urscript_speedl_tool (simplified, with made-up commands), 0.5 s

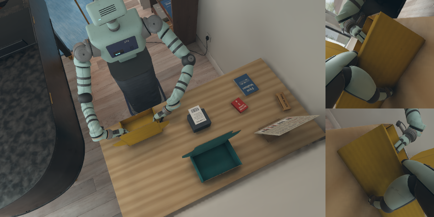R -383 1233 338, 30 94 -16, 88 -22 42, 14, tips 11 26 103, 18 52 104, 3 54 105. L -165 1232 425, -12 94 -32, 92 23 32, 19, tips 12 -23 105, 18 -54 105, 3 -55 105. Base. Camera 1250, -10 92 39, 99 11 0

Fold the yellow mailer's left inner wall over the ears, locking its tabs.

right: speedl(in_tool([-0.025, 0.006, -0.063, 0.01, 0.02, -0.03]), a=5)
right: rq_move(176)
right: set_thumb([0.001, -0.011, 0.004])
right: set_index([0.000, 0.009, 0.002])
right: set_middle([0.000, 0.006, 0.002])
left: speedl(in_tool([-0.024, -0.010, -0.063, -0.03, 0.00, -0.04]), a=5)
left: rq_move(176)
left: set_thumb([0.000, 0.003, 0.000])
left: set_index([0.000, -0.005, 0.002])
left: set_middle([0.000, -0.005, 0.000])
set_base([0.000, 0.000, 0.000])
